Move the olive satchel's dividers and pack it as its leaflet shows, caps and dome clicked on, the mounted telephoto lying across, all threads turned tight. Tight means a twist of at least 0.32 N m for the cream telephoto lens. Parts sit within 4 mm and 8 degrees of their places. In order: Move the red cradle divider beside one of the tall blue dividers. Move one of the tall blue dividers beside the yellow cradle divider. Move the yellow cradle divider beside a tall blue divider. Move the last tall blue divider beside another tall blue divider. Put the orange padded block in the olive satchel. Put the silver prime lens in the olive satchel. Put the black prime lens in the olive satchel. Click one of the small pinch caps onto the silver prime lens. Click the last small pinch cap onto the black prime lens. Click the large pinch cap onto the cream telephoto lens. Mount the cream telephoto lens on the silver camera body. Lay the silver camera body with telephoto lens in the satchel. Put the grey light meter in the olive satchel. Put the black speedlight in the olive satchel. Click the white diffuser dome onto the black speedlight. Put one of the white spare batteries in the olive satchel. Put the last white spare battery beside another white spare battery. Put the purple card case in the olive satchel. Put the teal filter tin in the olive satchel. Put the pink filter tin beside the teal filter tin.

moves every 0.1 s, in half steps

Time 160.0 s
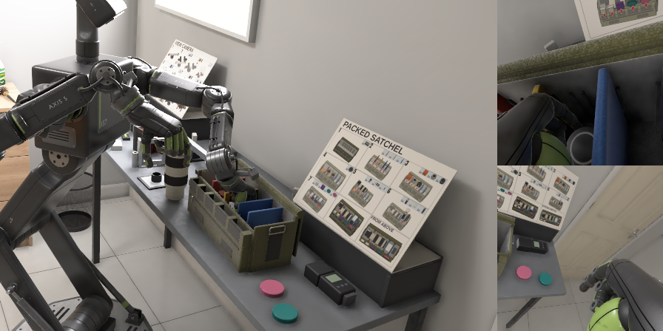C522 R472612515517598499598483492044t515506624i515587625m506544574r490540566l479539560e379606492 L522685595514598485442496418036t515488624i514420626m506455563r491458556l478459551e491615655

Lt500506500i500493499m500501503r500501502l501500501
Li501493500m500500506l501502503
Lt500502500i501496500m500500506r499501506l501501505
Lt500499500m500500506r500501504
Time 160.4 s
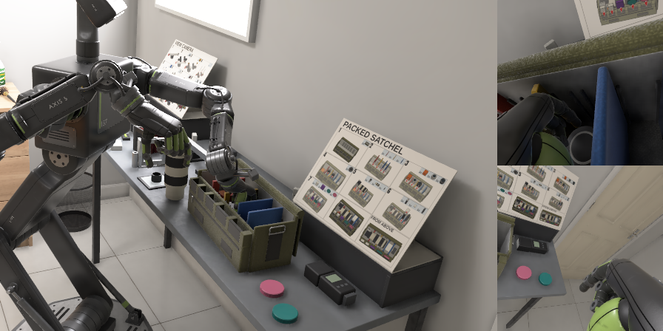C522 R472612515517598499598482492044t515506624i515587625m506544574r490540566l479539560e379606492 L522685595514598485442496418043t515493624i515414625m506456569r490459561l479461555e491615655

L498488502i500501500m500501505l500500502
L500470502m500501504r500500502l500500502
L500448502
L500430500r500500502e504462504
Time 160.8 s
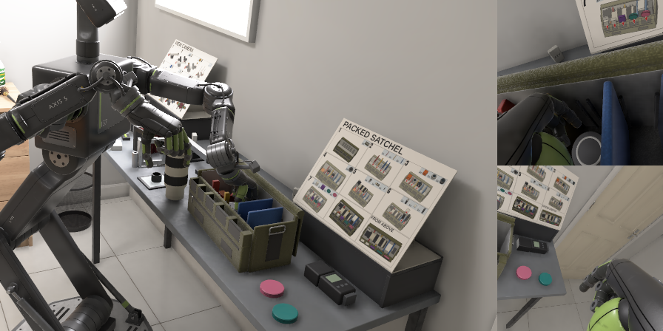C522 R472612515517598499598483492044t515506624i515587625m506544574r490540566l479539560e379606492 L522677595514598485442496418041t515492624i515415625m506457574r490459563l478461557e492612656

L498418502r500500502l500500502e504454502
L498410502r500500502e501450506
Re500498500 L500408502r500500502e500452504
L500418502e498458504
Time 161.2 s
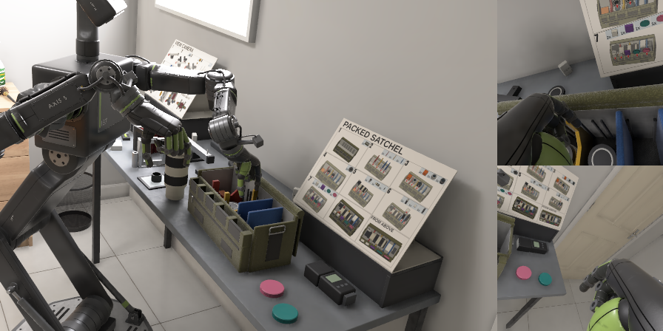C522 R472612515517598499598482492044t515506624i515587625m506544574r490540566l479539560e378605492 L522659595514598485442496418041t515492624i515415625m506457574r490460566l478461559e492602657

L498442502500500502500e496468498
L498470500
L498494502
hold
hold
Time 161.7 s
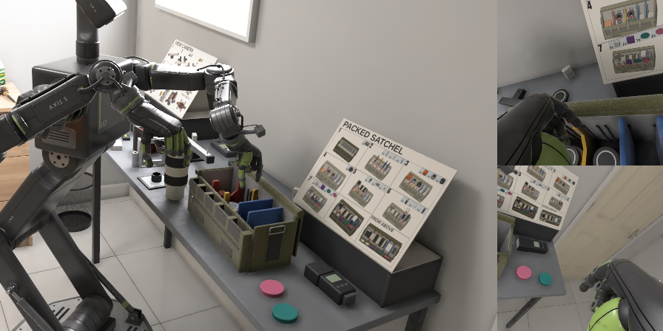C522 R472612515517598499598482492044t515506624i515587625m506544574r490540566l479539560e379607492 L522654595514598485443496418041t515492624i515415625m506457574r490460566l478461559e492597658

L500498504502514500500t500503500i500497500
L500498502506528501500
L500498502506534503500
L500498502506534503500
